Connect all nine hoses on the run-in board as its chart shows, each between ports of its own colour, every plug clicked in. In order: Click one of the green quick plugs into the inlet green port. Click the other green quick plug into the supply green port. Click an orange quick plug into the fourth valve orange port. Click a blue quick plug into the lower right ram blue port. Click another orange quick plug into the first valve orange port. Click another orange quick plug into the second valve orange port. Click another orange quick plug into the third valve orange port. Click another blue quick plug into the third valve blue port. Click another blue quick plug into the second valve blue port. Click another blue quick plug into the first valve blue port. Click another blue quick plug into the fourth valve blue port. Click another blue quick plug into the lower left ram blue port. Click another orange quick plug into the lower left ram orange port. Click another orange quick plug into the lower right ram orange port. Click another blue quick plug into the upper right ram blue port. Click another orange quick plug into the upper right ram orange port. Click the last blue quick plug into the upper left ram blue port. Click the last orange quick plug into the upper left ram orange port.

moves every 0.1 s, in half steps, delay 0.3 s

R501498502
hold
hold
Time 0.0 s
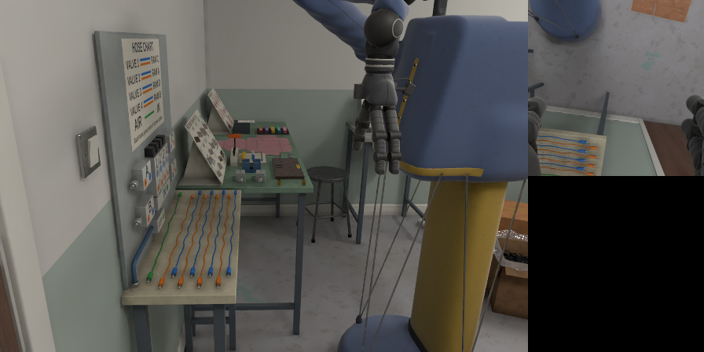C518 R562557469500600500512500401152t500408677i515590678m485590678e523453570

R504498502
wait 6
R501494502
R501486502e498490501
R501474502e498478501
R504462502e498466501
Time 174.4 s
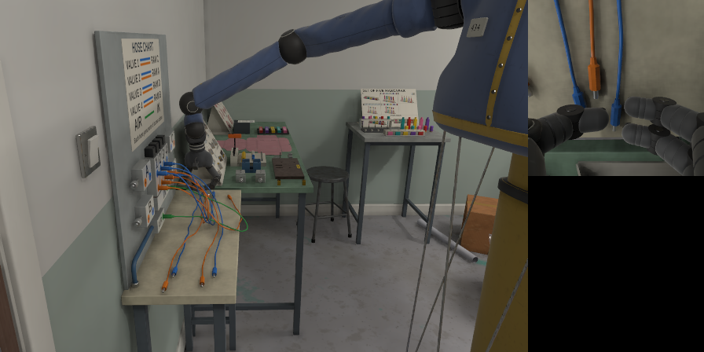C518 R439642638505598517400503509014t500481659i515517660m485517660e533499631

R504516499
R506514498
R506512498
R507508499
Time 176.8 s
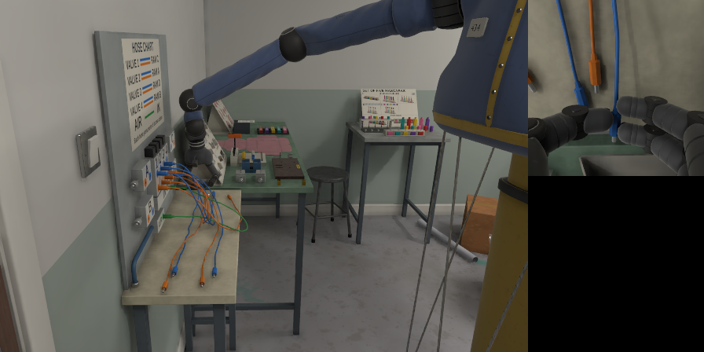C518 R439639638505598517401503511003t500486658i515510660m485513661e534498632

Rt500508495m500492496
Rt500509495i500493496m500491496
R506498498
hold
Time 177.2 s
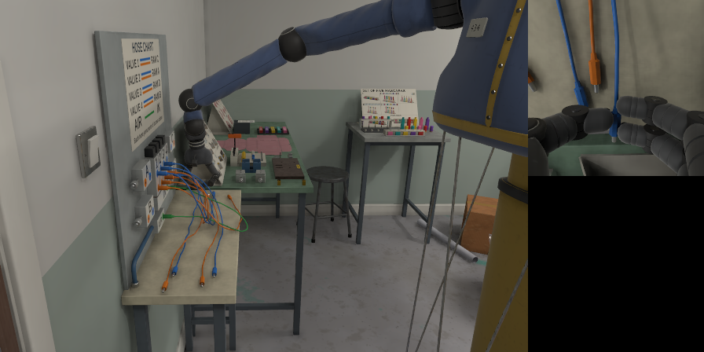C518 R439639638505598517401503511003t500486658i515510660m485513661e533498632

Rt500510494i500492495m500490495
hold
Rt500511493i500491494m500489494
R506498498
R506492495500496500500
R505482491500490500500t500513493i500490494m500488494
R505468483500482500500
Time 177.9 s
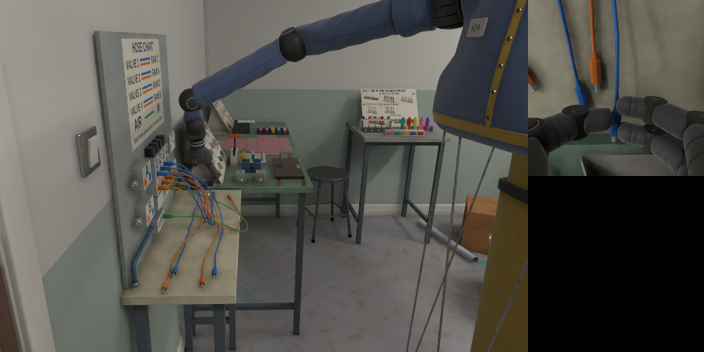C518 R439639638505598517401503511003t500486658i515510660m485513661e534497632

R504456476500474500500t500513492i500489493m500487493
R504446473500466500500t500514491i500488493m500486492
R505440471498462501500
R503436469498460501500
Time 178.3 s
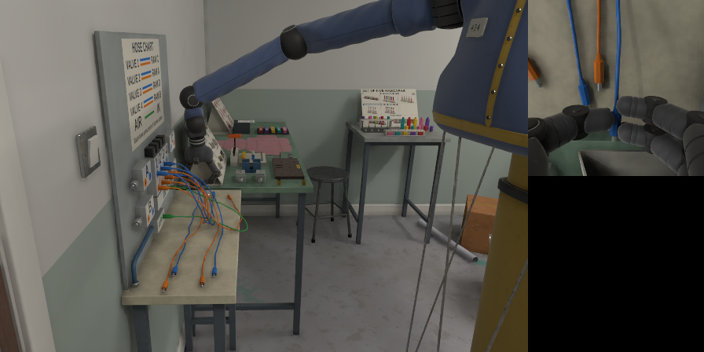C518 R439636637503598517400503504003t500486659i515510661m485513661e535495634

R505436468500462500500t500515490i500487492m500485491
R503440462500460500500e488484492
R502444458498460501500t500516489i500486491m500484491e484484490
R502450452497460500500
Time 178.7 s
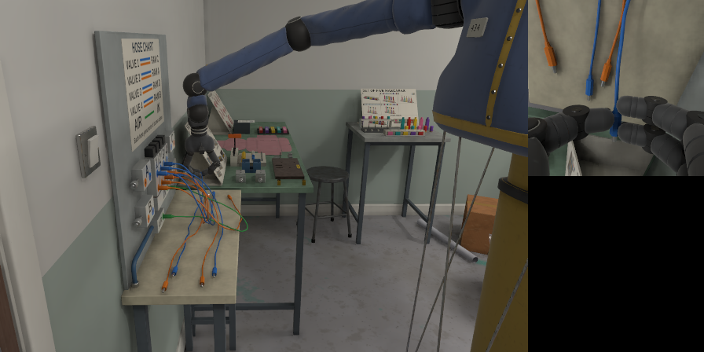C518 R439622630497598517404501473003t500486659i515510661m485513661e541486642

R503456446497462500500
R502464439500462500500t500518488i500485490m500483490
R503466436500460500500
R503466436498460501500
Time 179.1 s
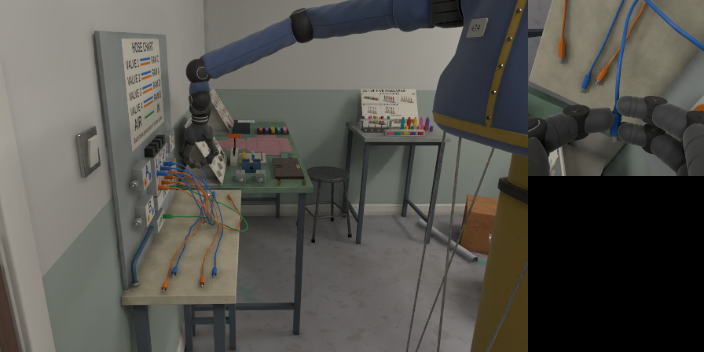C518 R439611623492598515413500450003t500486659i515510661m485513661e543480645

R503464436497460500500
R503464436497460500500
R502464435497462500500e474494477
R501466438497462500500e478492479
